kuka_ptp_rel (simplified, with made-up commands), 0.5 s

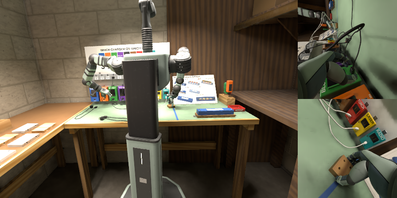R joints 110 -3 8 109 -13 32 -32, 460 -72 20, 0 1 -100, 84 54 0, 55, tips 13 7 104, 17 75 106, 3 75 105, -10 75 102. L joints 131 64 -46 79 -66 -28 -128, 362 544 101, 57 15 -81, -25 97 0, 34, tips 13 -16 104, 20 -62 105, 5 -62 105, -8 -34 56. Torso joints 830. Base. Camera -887 -302 447, 92 30 -25, 30 -95 -5

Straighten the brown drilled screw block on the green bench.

R: PTP_REL {A1 0.67, A2 2.31, A3 -4.86, A4 -1.45, A5 -11.85, A6 -7.76, A7 -15.59}
R: GRIP(40.2)
L: PTP_REL {A1 0.01, A2 -0.08, A3 -0.02, A4 0.09, A5 0.02, A6 0.06, A7 -0.02}
L: GRIP(33.8)
